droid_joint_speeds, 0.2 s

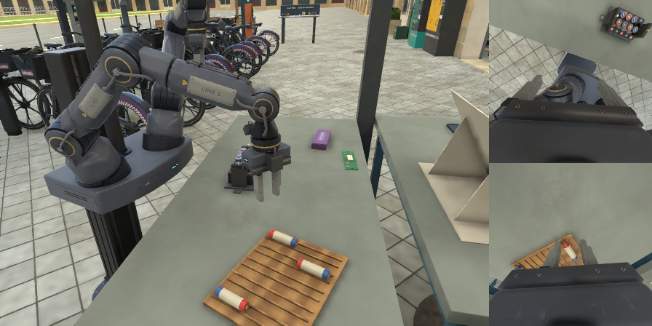R joints -17 55 -4 59 -20 69 52, 618 -95 106, 5 -3 -100, 51 86 0, 37. L joints -52 -28 -13 113 -22 107 66, 200 241 323, 0 -1 -100, 48 -88 0, 110. Torso joints 519. Base. Camera 895 -699 529, -44 78 -45, 88 47 -4

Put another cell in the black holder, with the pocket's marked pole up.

[0.08, -0.06, -0.18, 0.31, -0.55, -1.03, -0.47, 0.66, 0.00, 0.00, 0.00, 0.00, 0.00, 0.00, 0.00, 0.00, 0.000, 0.000, 0.000, 0.00]
